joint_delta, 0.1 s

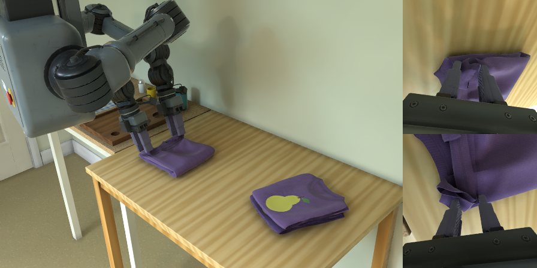R joints 103 -24 -118 105 -73 5 23, 278 52 47, 15 -27 -95, 20 -93 29, 32. L joints 85 40 -106 113 -52 -5 -10, 419 80 48, 2 -37 -93, 19 -91 37, 32. Torso joints 527. Base. Camera -208 -1153 777, 45 76 -47, 85 -53 -5

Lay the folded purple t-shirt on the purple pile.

R494504505499496492499500 L504497499498489503505500 B500500500
